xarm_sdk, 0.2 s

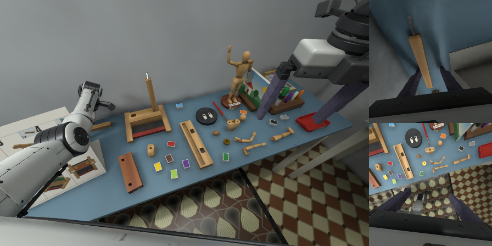R 407 -230 343, 0 0 -100, 0 -100 0, 128. L 521 542 18, -22 45 -86, -90 -43 0, 64. Base. Camera 146 7 607, 63 6 -78, 9 -100 0
right.set_servo_cartesian([406.9, -230.1, 343.4, -180.0, 0.0, 0.0])
right.set_gripper_position(850)
left.set_servo_cartesian([520.8, 541.9, 17.8, -180.0, 30.2, -64.5])
left.set_gripper_position(425)
base.move(0.0, 0.0, 0.0)

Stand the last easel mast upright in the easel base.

right.set_servo_cartesian([407.3, -230.1, 343.4, -180.0, 0.0, 0.0])
left.set_servo_cartesian([521.7, 542.2, 17.5, -179.9, 30.2, -64.5])
left.set_gripper_position(159)
